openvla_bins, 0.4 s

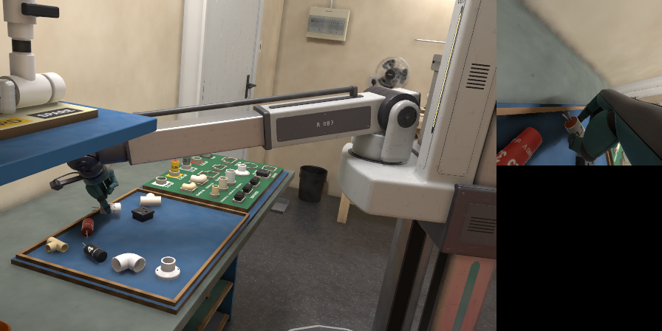R -384 110 1155, 28 85 45, -42 -32 85, 5, tips 15 30 122, 16 67 123, 6 33 81, -9 30 74, -17 31 64. Base. Camera 1337, 11 -95 -30

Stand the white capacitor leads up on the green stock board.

138 106 143 116 89 144 0 128 128 128 128 128 128 128 127 124 128 127 125 127 127 125 128 128 128
